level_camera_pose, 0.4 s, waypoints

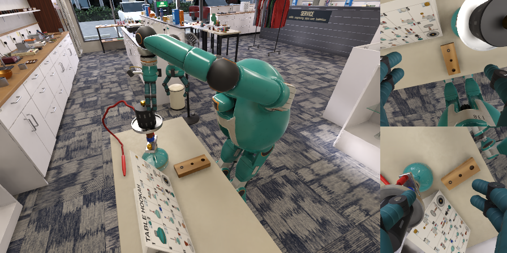R -84 395 855, 0 100 -1, 99 0 -17, 71, tips 0 -45 146, 12 44 146, -12 43 146. L -167 339 669, -7 100 -2, -10 1 99, 106, tips 0 62 145, 12 -61 147, -12 -61 146. Base. Camera 818, -2 58 81, 100 4 0
R479599464500600499599500483071t500500500i500500500m500500500 L458585417493600498490501599106t500500500i500500500m500500500 B500500500

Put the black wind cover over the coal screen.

R479599464500600499599500483073t500499500i500501500m500501500 L468583403495600498490501599107m500499500
